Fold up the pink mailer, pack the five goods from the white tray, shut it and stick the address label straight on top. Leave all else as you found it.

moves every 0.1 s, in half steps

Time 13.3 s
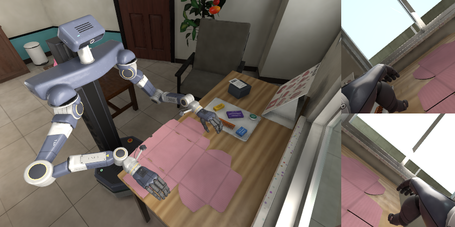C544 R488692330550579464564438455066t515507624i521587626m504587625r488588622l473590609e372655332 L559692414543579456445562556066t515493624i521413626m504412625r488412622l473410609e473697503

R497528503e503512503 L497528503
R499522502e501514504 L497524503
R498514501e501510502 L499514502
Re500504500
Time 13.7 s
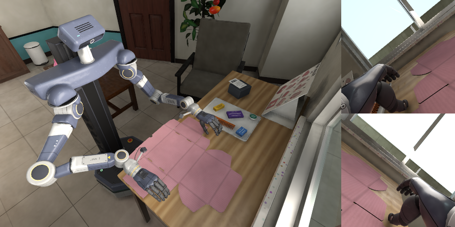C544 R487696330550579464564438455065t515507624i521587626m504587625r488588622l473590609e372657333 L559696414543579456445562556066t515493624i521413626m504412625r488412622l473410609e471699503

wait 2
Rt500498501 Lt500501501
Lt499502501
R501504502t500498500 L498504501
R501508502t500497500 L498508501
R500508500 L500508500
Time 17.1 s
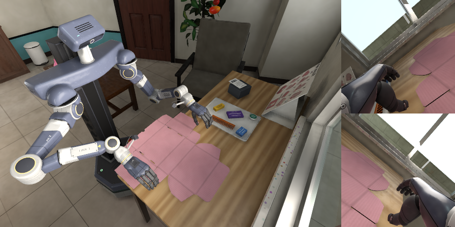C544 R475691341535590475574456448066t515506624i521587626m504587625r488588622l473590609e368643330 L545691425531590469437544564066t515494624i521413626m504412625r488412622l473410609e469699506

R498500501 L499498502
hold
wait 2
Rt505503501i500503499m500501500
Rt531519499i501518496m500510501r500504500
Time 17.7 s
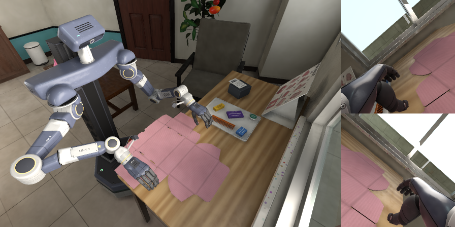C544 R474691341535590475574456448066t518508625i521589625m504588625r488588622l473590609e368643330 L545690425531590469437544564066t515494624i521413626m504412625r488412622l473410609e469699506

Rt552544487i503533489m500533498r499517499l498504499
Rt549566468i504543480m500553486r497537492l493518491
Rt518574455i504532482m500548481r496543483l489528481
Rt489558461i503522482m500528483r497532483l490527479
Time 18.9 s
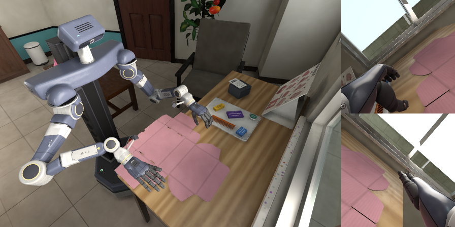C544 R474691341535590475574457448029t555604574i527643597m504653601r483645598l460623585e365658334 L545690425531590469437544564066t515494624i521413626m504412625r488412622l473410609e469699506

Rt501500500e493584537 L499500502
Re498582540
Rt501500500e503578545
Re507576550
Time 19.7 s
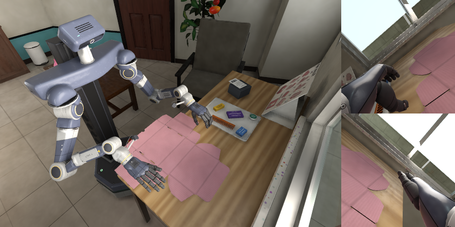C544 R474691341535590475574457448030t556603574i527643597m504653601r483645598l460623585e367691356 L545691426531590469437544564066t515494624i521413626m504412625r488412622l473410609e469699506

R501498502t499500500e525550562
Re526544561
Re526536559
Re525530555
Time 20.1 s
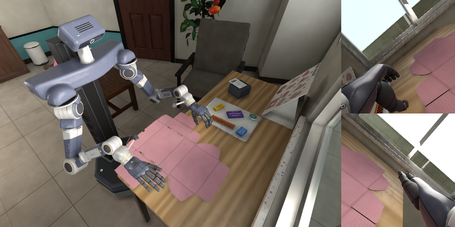C544 R475691341535590475574457448029t555604574i527643597m504653601r483645598l460623585e372701369 L545690426531590469437544564066t515494624i521413626m504412625r488412622l473410609e469699506

Re526526551
Re525522547
R488504493502492506500e512510524 L471500493505504503500
R474512478506480513500 L428502480513512509500
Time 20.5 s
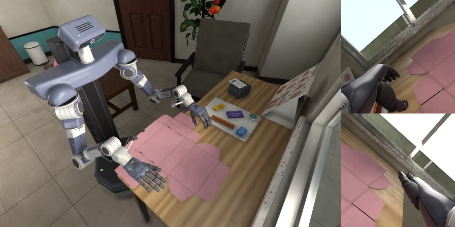C544 R473692340533592477578460452029t555604574i527643597m504653601r483645598l460623585e377705378 L540691424528591470438541567066t515494624i521413626m504412625r488412622l473410609e469699506

R463514468507474517500 L401504470520518513500e510496497
R460516467507472519500 L394504468520520513500e517492493
R461516469508472521500 L397504469520520513500e519490487
R463516470508472521500 L397506469521520515500e524488481
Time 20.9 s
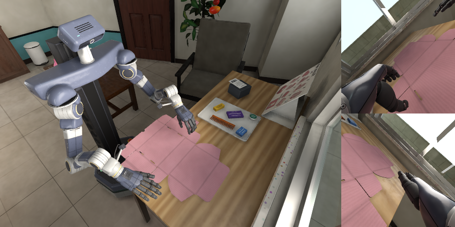C544 R464696333523597489591475468029t555604574i527643597m504653601r482645598l460623585e373702370 L517692418515597482445524580066t515494624i521413626m504412625r488412622l473410609e471698504

R464516472508472521500 L397506469521520515500
R463514470508472521500 L397506469521518515500
R468514471507474517500 L401506470518516514500
R475516476506476515500 L408510473516516512500
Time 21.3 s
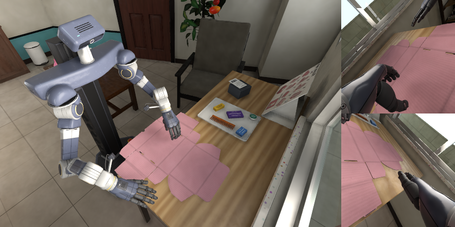C544 R456700327510599497599490488029t555604574i527643597m504653601r482645598l460623585e370696361 L494694412503600495455506589066t515494624i521413626m504412625r488412622l473410609e476696497

R487518483505480511500 L420514478510510508500
R504518491501484504500 L435520482503504503500
R513520494500486500500 L445524486
R515520494500488500500 L446524485e482512494
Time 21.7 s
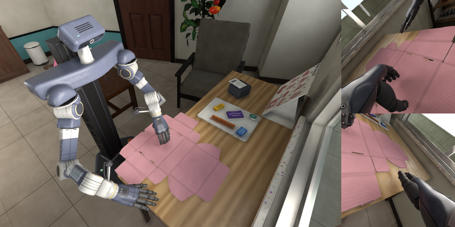C544 R457704324507600500600493500029t555604574i527643597m504653601r483645598l460623585e371693357 L480699408501600498458502591066t515494624i521413626m504412625r488412622l473410609e474697493

R511514495500490500500 L458522490493500498500
R506506498 L477518500485500491500
L489512505482500486500
L493510506484502486500
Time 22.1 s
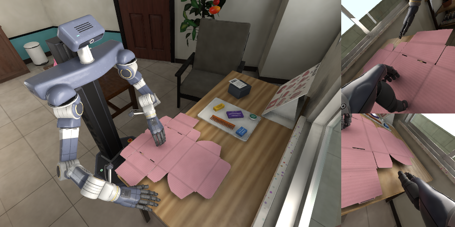C544 R458706324507600500600493503029t555604574i527643597m504653601r483645598l460623585e372692356 L476701407508599488459515590066t513493624i521413626m504412625r488412622l473410609e465702497

L495512505486502485500m500501500
L497514503485500483500t503501500
L497516503486500487500
L498512501489500489500
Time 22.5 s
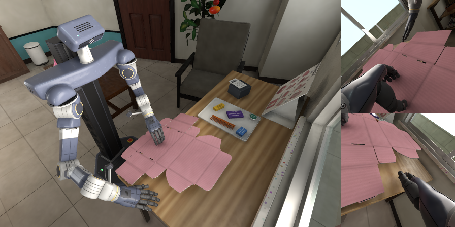C544 R458706324507600500600493503029t555604574i527643597m504653601r482645598l460623585e372692356 L475701407519595477462529588066t513492624i521413626m504411625r488412622l473410609e446708501

L499508496489500490500t504502501m501503501e344510465
L501508496491500490500
L498510501490500486500t505501501
R505500503499496498500 L497512503488500485500
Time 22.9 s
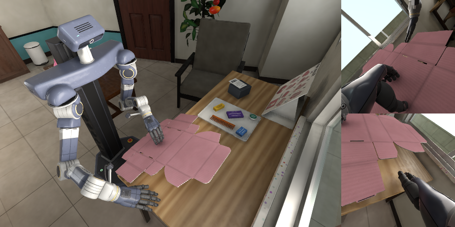C544 R459706324507600500600493504029t555604574i527643597m504653601r482645598l460623585e372692356 L475701407528591469465540585067t513495624i521413626m504414625r488412622l473410609e414708494

R523502508499488498500 L497514503491500488500
R543506514501476496500 L501514502494500493500i500499500
R565510520500466494500 L502514499497500497500t502496500i500501500m500501500
R577512525502460491500 Lt502490500i500504500m500502500
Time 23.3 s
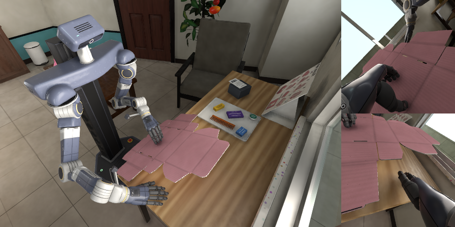C544 R470708327510599503596490524029t555604574i527643597m504653601r482645598l460623585e378689353 L474701408533588466467545583066t514494624i521413626m504413625r488412622l473410609e403704495

R577512533503458489500 Lt502485500i500507500m500504500
R573514541506462484500 Lt502487500m500503500
R570516546508464481500 Lt502490500i500502500m500502500
R566516547509464481500 Lt502494500i500498500
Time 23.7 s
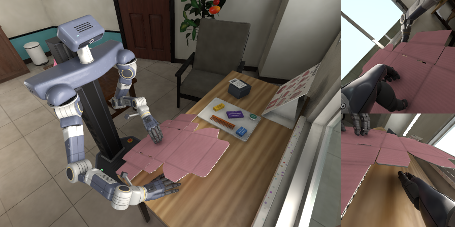C544 R487711337520597512583477551029t555604574i527643597m504653601r482645598l460623585e390685351 L474701408533588466467544583061t514491625i521419626m504414625r488412622l473410609e402704495

R565516549515466479500e554482502 Lt501497500i500497500m500501500
R563516552519468476500 Lt501498500i500497500
R561516552519468476500 Lt501499500i500498500m500500501
R551514544516474481500 Li500498500
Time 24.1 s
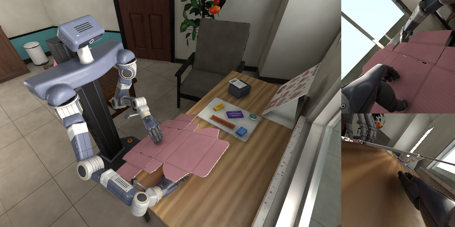C544 R501714348530590531563457565029t555604574i527643597m504653601r483645598l460623585e405681352 L474701408533588466467545583063t514492624i521415626m504414625r488412622l473410609e402704495

R527508524510488489500 Lt502499500
R506502507 Lm500499500
R498500501500500500500 Lt501500500
hold
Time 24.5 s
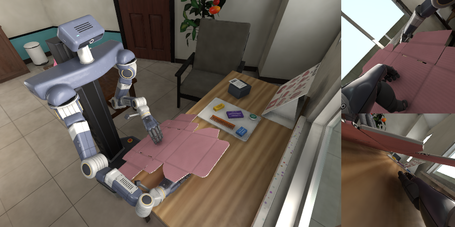C544 R503715350532588535559453565029t555604574i527643597m504653601r482645598l460623585e410679353 L474701408533588466467545583064t514493624i521414626m504414625r488412622l473410609e402704495

R500500500 Li500499500
L503512497501500504500
L505512495508500508500
L507510494514500513500e565522489
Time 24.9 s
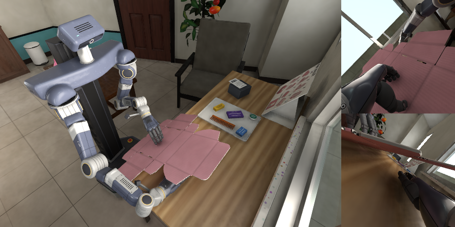C544 R503715350532588535559453566029t555604574i527643597m504653601r482645598l460623585e410679353 L474701407530591470465540585064t513493624i521413626m504414625r488412622l473410609e406705494

L507512496511500511500e571520496
L507510494509500510500e565516502
L505512497509500510500e557512497
L504516499511500511500m500499501e502500462
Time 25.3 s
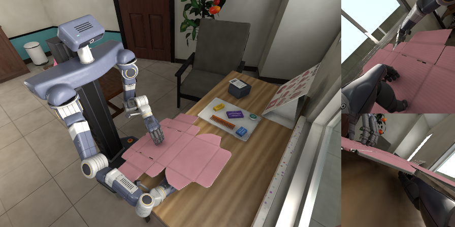C544 R503715350532588535559453566029t555604574i527643597m504653601r482645598l460623585e410678353 L475701407524594476462532587064t513492624i521413626m504414625r488412622l473410609e421709493

L505516497516500514500
L508516492517500516500
L507516494516500514500
L505518497518500514500
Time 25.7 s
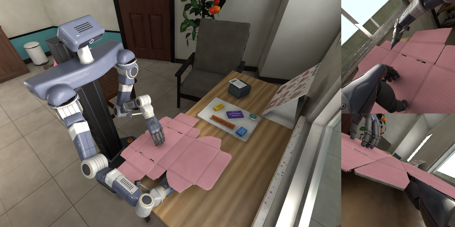C544 R503715350531588535559453566029t555604574i527643597m504653601r482645598l460623585e410679353 L475701407514598486459518590064t513492624i521414626m504414625r488412622l473410609e412704473

L506518498519500516500
L504520499521500517500
L504520499523500517500e495464433
R499492502 L504520501521500515500t501501500i500498500m501498500e492462438
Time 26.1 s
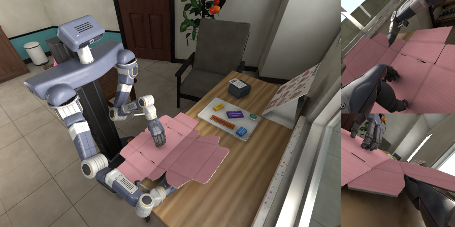C544 R503715350532588535559453565029t555604574i527643597m504653601r482645598l460623585e410679353 L476701406502600499458502591063t515493624i521415625m504415625r488412622l473410609e410697457

R497486503 L502520501518500514500e496468453
R491478506498500501500 L501520504515500510500i500497500m500497501e501480473
R486470510495500503500t503500500 Lm500497501
R481466513493500506500 Li500496500
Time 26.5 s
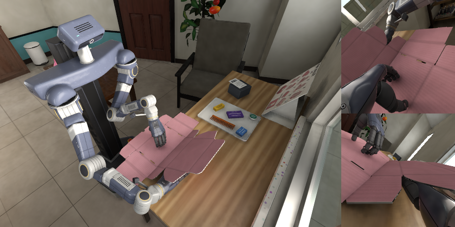C544 R501711351530590532560456567030t555603576i527643597m504653601r482645598l460623585e407680353 L476701405498600503458496591064t515493624i521415625m504414625r488412622l473410609e410692451

R475466517494500508500t502501498 Lm500496501
R474470519492498508500t501502497 Li500495500
R472474520492498508500 L500522506509502504500i500495501m500496502
R470478520494500508500 Lm500496502
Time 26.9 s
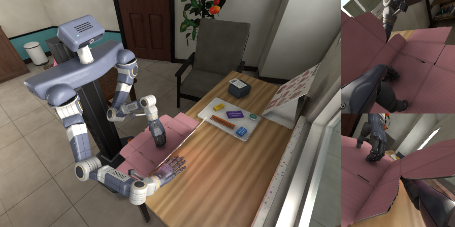C544 R495706354525593527562463569029t552605576i527643597m504653601r482645598l460623585e402682352 L476701406498600503458496591065t515493624i521414625m504413625r488412622l473410609e410692451

R469482523492500508500 Li501495501
R467488523492498508500t503501497e474508496
R467494523492498508500t504500498e474508496 Li501494500m500496501
R467500523492498508500e476510502
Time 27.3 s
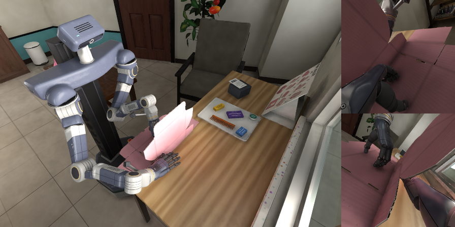C544 R487703359519596520565472571027t550606574i527643597m504653601r482645598l460623585e396685352 L476701406498600503458496591065t515493624i521414626m504413625r488412622l473410609e410692450

R467504523491498506500t506499498e479512506 L499524504509500504500m499495501
R478506518493500506500t506498499
R490504509 Li501493499
R497502503498498501500t508497500
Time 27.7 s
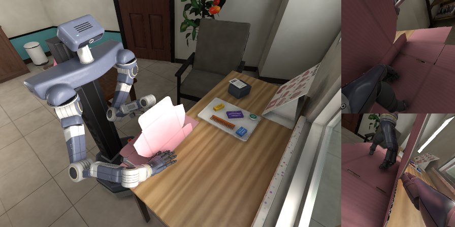C544 R483703362515597517566477571027t551606572i527643597m504653601r482645598l460623585e393686353 L476701406498600503458496591065t515493624i521413625m504413625r488412622l473410609e410692451

R501502502t509496501
Rt509496501
Rt510495501
Rt508496501 Li501493500m499495502
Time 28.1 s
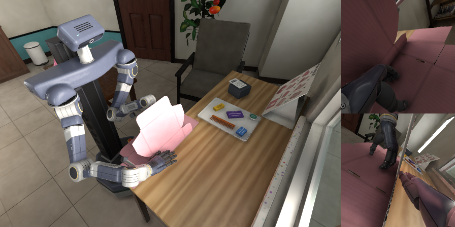C544 R483703362515597517566477572029t554604573i527643597m504653601r482645598l460623585e393686353 L476701406498600504458496591066t515493624i521413625m504413625r488412622l473410609e410692451

Rt507497502
Rt508496501
Rt507497501
Rt508496501
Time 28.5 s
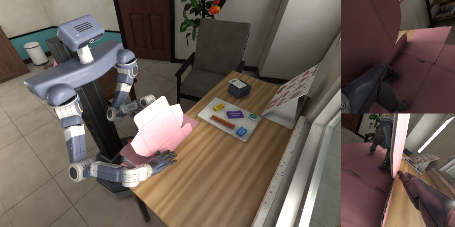C544 R483703362515597517566477572030t557603574i527643597m504653601r482645598l460623585e393686353 L476701406498600504458496591066t515493624i521413625m504413625r488412622l473410609e410692451

Rt506497501
R504502493
R512502476496498501500t506497500 Lm499495502
R518504460t503498500
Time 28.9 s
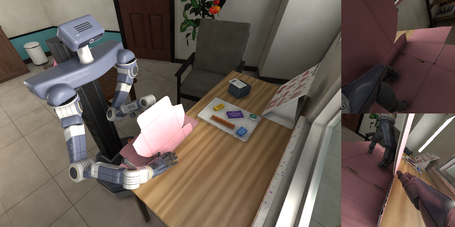C544 R485703358515598516566478572031t560602575i527643597m504653601r483645598l460623585e394685351 L476701406498600504458496591066t515493624i521413625m504413625r488412622l473410609e410692451

R517510454496500501500t502499500 Lm499495502
R509516456498500501500t504498500 Lm499495503
R500520454t503499500 Li502493500
R490520455t504499500
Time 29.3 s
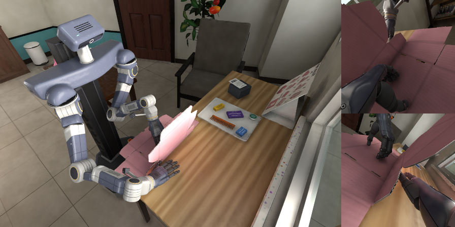C544 R486707348514598516566479572031t560602575i527643597m504653601r482645598l460623585e397681349 L476701405499600504458496591068t515493624i522407625m504414625r488412622l473410609e410692451

R477516459 Lm500494503
R469510467t499501500 Li499503501
R468506480 Li498506500m500493503
R470502496t499501499 Lm500492503
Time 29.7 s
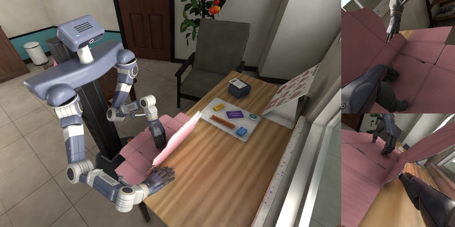C544 R479709342514598515566479572030t557603575i527643597m504653601r482645598l460623585e394682348 L476701405499600504458496591067t515493624i521409625m504414625r488412622l473410609e410692451

R469500516t499501499e470516504 Li499506500
R473500532t500500499 Li500505500
R481500538t503499500 Li500504500m500491502
R492500541t504498500
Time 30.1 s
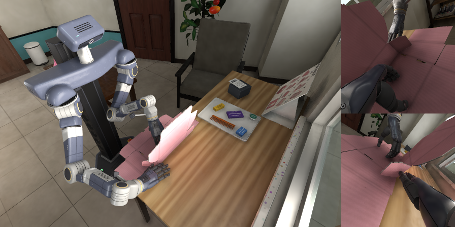C544 R474709348514598515566479572028t553605574i527643597m504653601r482645598l460623585e388686351 L476701405499600504458496591065t515493624i521413625m504414625r488412622l473410609e410692451

R503500543t505498500 Lm500490502
R513500542
R521500542i501500500
R527500540t502500499
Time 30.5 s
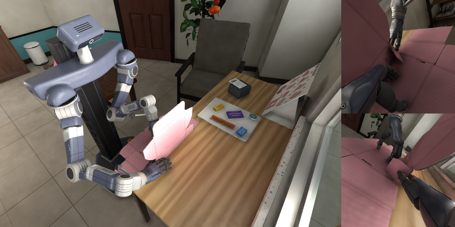C544 R477709356514598516566479572031t558602575i525643597m504653601r482645598l460623585e388689353 L476701405499600504458496591065t515493624i521413625m504414625r488412622l473410609e410692451

R531500539t502500499i502500500 Lm500489502
R525500533
R515500519t497501500
Rt495502500
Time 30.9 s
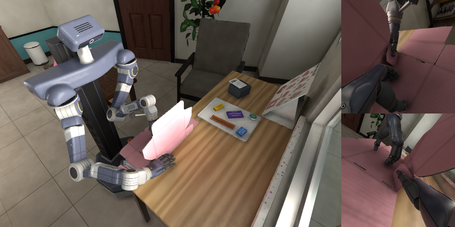C544 R481709361514598516566479572031t560602574i526643597m504653601r482645598l460623585e391689354 L476701406499600504458496591065t515493624i521413625m504414625r488412622l473410609e410692451

Rt494502500i502501500 Lm500489502
Rt497501500 Lm500488502
Rt497501500i502500500 Li500502501
Ri502500499
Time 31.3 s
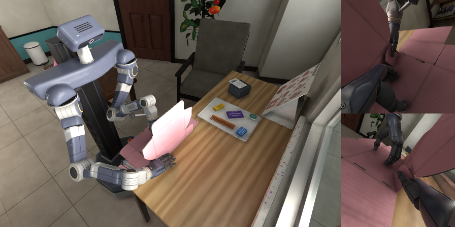C544 R482709361514598516566479572030t558603574i527644597m504653601r482645598l460623585e391689354 L476701406499600504458496591066t515493624i521413625m504413625r488412622l473410609e410692451

R495500495i502500500
R481500476t497501500 Lm500488502
R468498459e478494487
R464498450i501498502 Lm500488502
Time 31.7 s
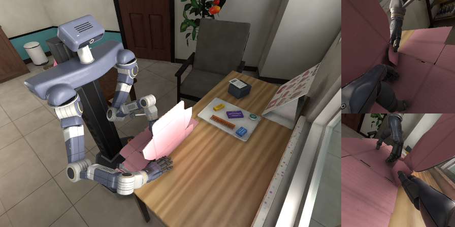C544 R477709355514598515566479572030t555604574i527645596m504653601r482645598l460623585e389688353 L476701406498600503458496591066t515493624i521412626m504413625r488412622l473410609e410692451

R471500454t498501501i501497503 L501524504
R490500461t500500501i501498502 Li499503500
R503500466i501500499
R513498470i501501498 Lm500487502e495494497
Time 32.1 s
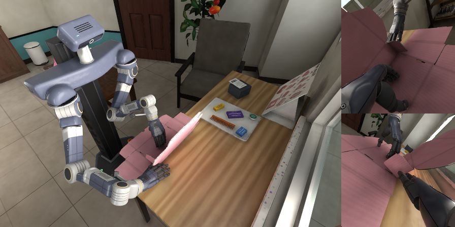C544 R475709346514598515566479572029t555604575i527642598m504653601r482645598l460623585e388686351 L476701406498600503458496591065t515493624i521413626m504414625r488412622l473410609e410692450

R508494469t501500500 L502520506
R495486464i501501499 L500512506e494486485
R481478459t501500500i500501499 L499504504m499486502e492480477
R470474456 L501494502i500499499m499487501e493476475
